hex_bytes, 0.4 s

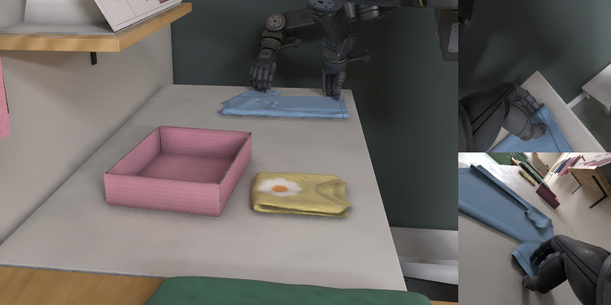R 112 416 1602, -2 100 -5, -44 -5 -89, 28, tips 12 19 104, 18 60 105, 4 60 105, -11 60 102, -23 62 91. L 313 416 1510, -1 100 -4, -12 -5 -99, 28, tips 13 -19 104, 17 -59 105, 3 -60 105, -11 -60 102, -23 -62 92. Base. Camera 429, 0 37 93, 100 1 0

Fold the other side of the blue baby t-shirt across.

7FB845805800800800C527FE8337F48007A28018007B88008007A48017FF7A480180184980C800800800C927FE7B28007FC8547FF80085D7FF80085B80180785F7FF800800800
